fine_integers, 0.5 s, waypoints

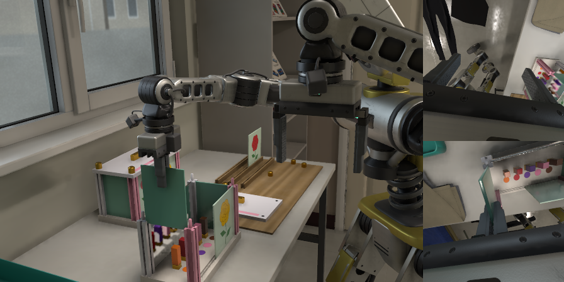R 584 -36 279, 0 0 -100, -62 -79 0, 3. L 380 301 413, 0 0 -100, 71 -71 0, 110. Base. Camera 686 859 626, -23 -93 -28, -97 25 -4
58441,-3595,27942,-29690,10262,-44,339,37961,30063,41320,-28988,-12046,38,11000,0,0,0

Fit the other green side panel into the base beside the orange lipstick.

58375,-3656,20624,-29694,10261,-59,0,37952,30058,41325,-28989,-12045,36,11000,-5,-1,0
